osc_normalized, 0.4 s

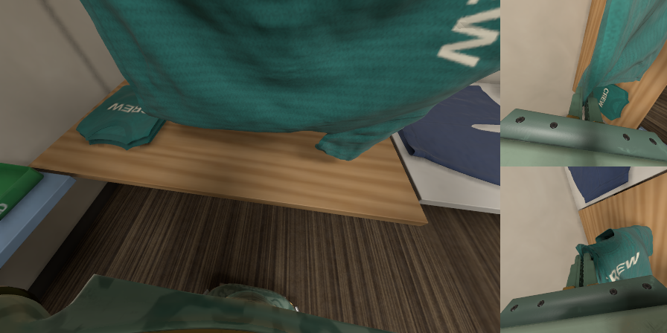R 461 -309 530, 79 0 -62, -61 8 -79, 3. L 462 297 529, 78 -1 -63, -63 -1 -78, 6. Base. Head 9 54. Camera 189 11 447, 58 9 -81, 15 -99 0

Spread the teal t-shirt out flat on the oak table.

[0.000, 0.000, 0.000, 0.000, 0.000, 0.000, 0.95, -0.008, 0.003, 0.002, 0.000, 0.000, 0.000, 0.93, 0.000, 0.000, 0.000, 0.000, 0.000]
